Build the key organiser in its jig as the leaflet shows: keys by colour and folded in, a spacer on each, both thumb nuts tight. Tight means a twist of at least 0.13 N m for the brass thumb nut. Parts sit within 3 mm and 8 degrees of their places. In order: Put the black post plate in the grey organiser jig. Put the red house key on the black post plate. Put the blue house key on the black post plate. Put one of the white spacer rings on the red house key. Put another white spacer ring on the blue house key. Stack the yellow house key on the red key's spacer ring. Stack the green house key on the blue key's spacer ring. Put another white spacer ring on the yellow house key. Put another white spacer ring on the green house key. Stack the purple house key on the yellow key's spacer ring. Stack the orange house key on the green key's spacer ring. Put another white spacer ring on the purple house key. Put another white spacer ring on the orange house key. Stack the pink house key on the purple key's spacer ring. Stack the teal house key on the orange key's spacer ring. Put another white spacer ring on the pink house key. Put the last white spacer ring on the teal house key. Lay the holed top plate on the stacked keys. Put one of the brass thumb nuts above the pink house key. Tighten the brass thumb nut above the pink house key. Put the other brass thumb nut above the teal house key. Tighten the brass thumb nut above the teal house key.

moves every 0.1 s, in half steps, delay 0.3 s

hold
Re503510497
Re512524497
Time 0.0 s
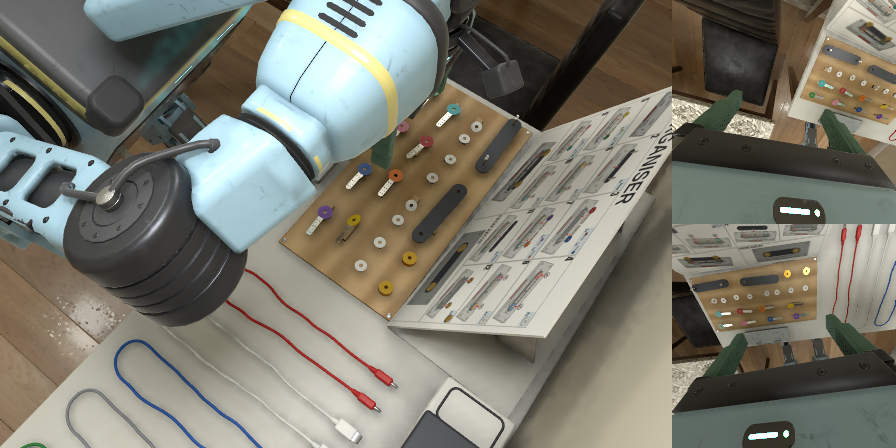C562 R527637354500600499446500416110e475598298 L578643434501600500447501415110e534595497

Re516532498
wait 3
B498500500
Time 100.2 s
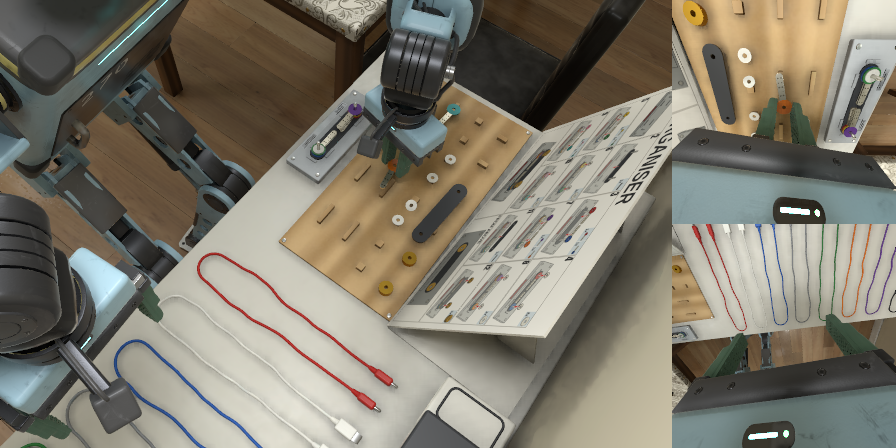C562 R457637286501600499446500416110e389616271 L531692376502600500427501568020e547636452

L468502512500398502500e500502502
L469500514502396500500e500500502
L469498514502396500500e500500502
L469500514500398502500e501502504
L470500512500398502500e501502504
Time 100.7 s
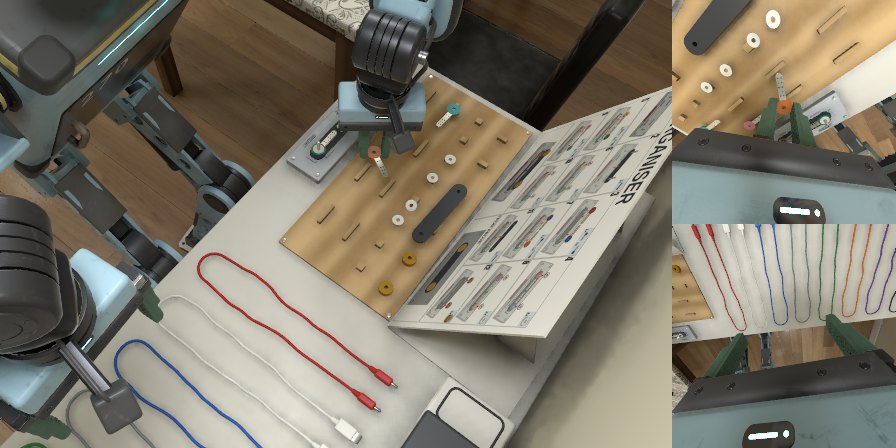C562 R457637286501600499445500416110e389616271 L522690380501600500402501480020e547635453

L468500512500396500500e500502500
L468500512500396500500e500500500
L468502512500398502500e500502498
L470500512500398502500e499500496
L470500514502400500500
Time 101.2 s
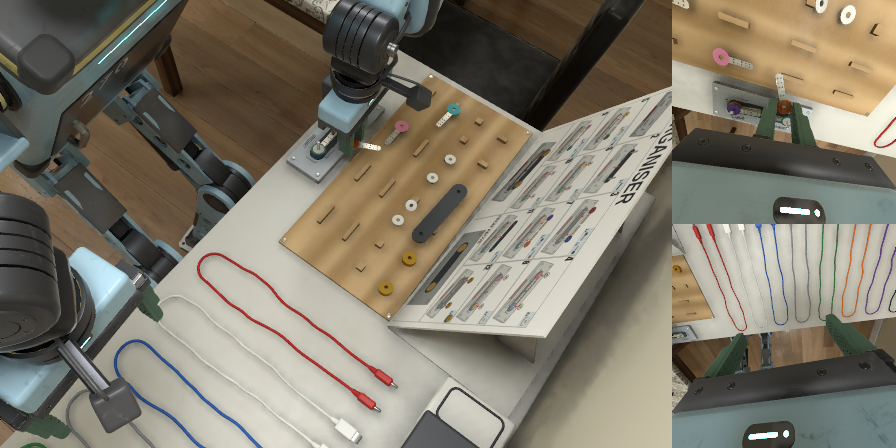C562 R457637286501600499446500416110e389616271 L514690384501600500462501407020e547635453

L476500512502418500500
L483500506500442500500
L490500502500468500500
hold
hold
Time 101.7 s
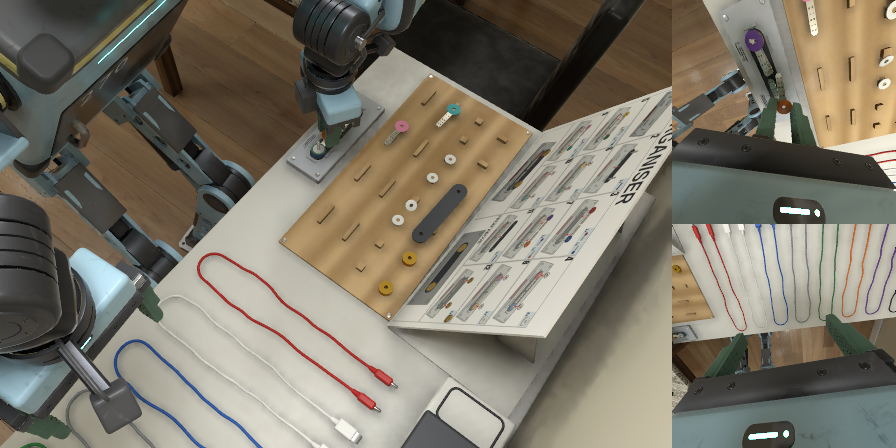C562 R457637286501600499446500416110e389616271 L506690387501600500545500411020e547636452

L493506496
L487512491
L490514492500502500500
L495512497
L498510500
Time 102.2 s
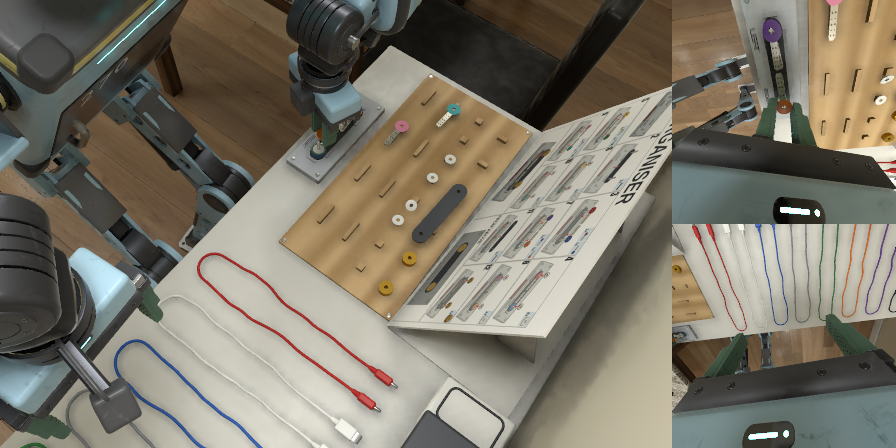C562 R457637286501600499446500416110e389616271 L504691387501600501553500415020e546637450

L500510500
L500518500
L500524500
L500518500
L500510500
